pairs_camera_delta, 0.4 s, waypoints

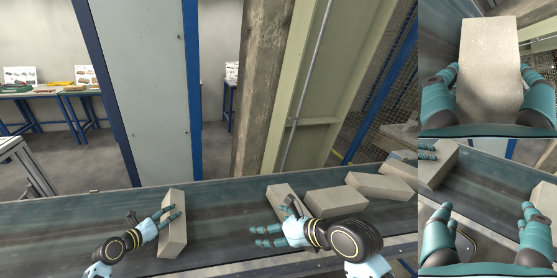R 190 258 521, -40 30 87, 83 -29 48, 112, tips 19 -66 131, 19 66 131, -19 66 131, -19 -66 131. L -157 309 659, 53 -2 85, 55 -76 -36, 94, tips 19 57 130, 19 -53 132, -19 -53 131, -19 60 130. Base. Head 0 31. Camera 1004, 0 -85 -52

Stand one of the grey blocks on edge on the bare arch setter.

R: position x=-1 y=+0 z=+0 rotation rx=+0.0 ry=+0.1 rz=-0.1 thumb thumb_x=+0 thumb_y=+0 thumb_z=+0 index index_x=+0 index_y=+0 index_z=+0 middle middle_x=+0 middle_y=+0 middle_z=+0 ring ring_x=+0 ring_y=+0 ring_z=+0 | L: position x=-22 y=+3 z=+1 rotation rx=+1.9 ry=+4.1 rz=-6.7 grip=-14 thumb thumb_x=+0 thumb_y=-31 thumb_z=+1 index index_x=+0 index_y=+43 index_z=-4 middle middle_x=+0 middle_y=+42 middle_z=-2 ring ring_x=+0 ring_y=-48 ring_z=+0 | base forward=+0 left=+0 turn_left=+0.0
